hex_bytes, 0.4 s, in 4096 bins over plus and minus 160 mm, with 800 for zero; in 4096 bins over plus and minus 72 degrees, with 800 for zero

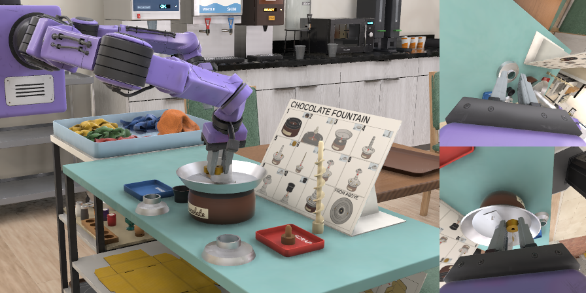R -4 384 1420, -15 91 39, -93 0 -36, 25. L -30 308 1929, 36 84 -40, 57 -54 -62, 26. Base. Camera 537, 0 23 97, 100 0 0

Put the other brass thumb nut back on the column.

8087147686B97F8530D68800800800800800800B9E800800800
